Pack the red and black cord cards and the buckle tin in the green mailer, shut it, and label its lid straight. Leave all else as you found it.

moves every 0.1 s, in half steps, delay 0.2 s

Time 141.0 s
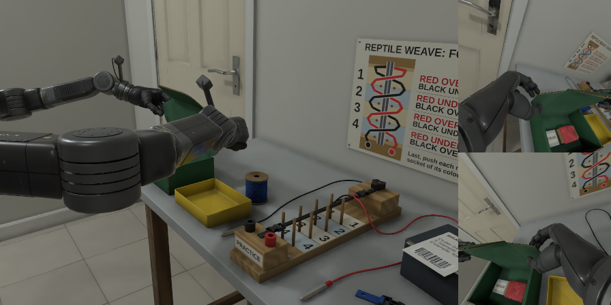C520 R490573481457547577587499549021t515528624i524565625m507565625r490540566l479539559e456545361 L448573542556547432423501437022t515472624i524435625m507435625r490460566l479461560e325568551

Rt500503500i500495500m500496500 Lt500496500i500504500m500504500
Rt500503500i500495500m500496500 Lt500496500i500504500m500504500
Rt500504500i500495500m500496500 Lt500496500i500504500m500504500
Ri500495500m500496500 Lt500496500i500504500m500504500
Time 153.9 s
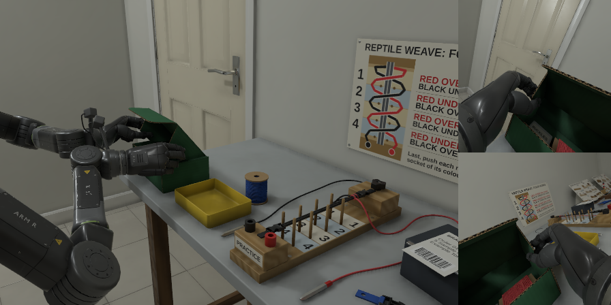C520 R464586480556535575582464456002t518536625i526556627m506549623r490543556l478542551e434605383 L438585522591535521506537407002t518458623i523436625m506445626r490457556l478458551e338587540

hold
Rt496507498i498494498
Rt500501500i500501500
Rt500499500i500501500m500501500
Rt500499500i500501500m500502500
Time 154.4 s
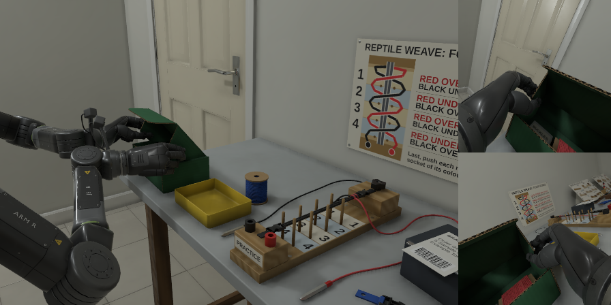C520 R465586480556535575582464456003t518535625i526556627m506549623r490543556l478542551e434605383 L438585523591536520506537407002t518458623i524436625m507445626r490457556l478458551e338587540

Rt499498500i499501500m500503500
Rt499497500i499502500m500504500
Rt498493499i499510499m500510501r500498503l500499503
R498500499t498491499i500512497m500514502r500497504
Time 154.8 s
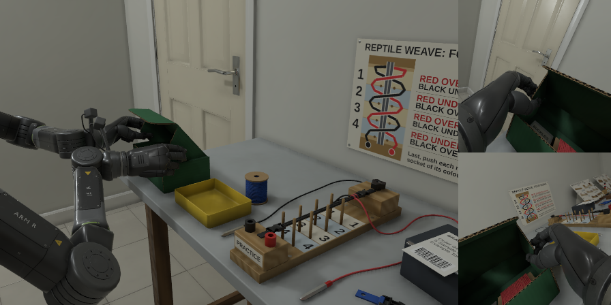C520 R465587480555536575583463457007t518533625i526560628m506551623r490543556l478542551e435605383 L438585522591536520506537407002t518458623i524437625m507445626r490457556l478458551e338587540

Rt498495499i499512496m500512502r500498506l500498506
Ri498504498r500500504
Rt499501500i499498500m500503500r500500503l500500503
Ri499495501r500500502l501500502
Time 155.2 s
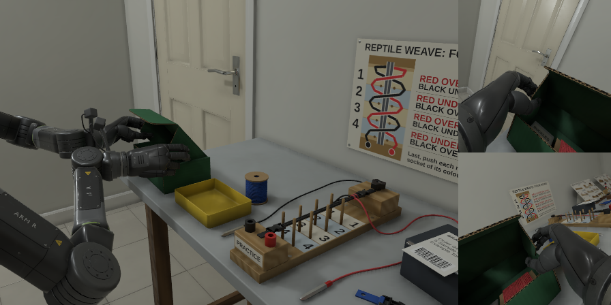C520 R464587480555536575583463457028t516525624i525572624m506565625r490540561l478540556e435605383 L438585522591536520506537407002t518458623i524437625m507445626r490457556l478458551e338587540

R492496491i500496501r500500502
R479496479r500500502e501500488
R480492459500494500500r500500502l500500501e506494456
R497486437500482500500e517476409
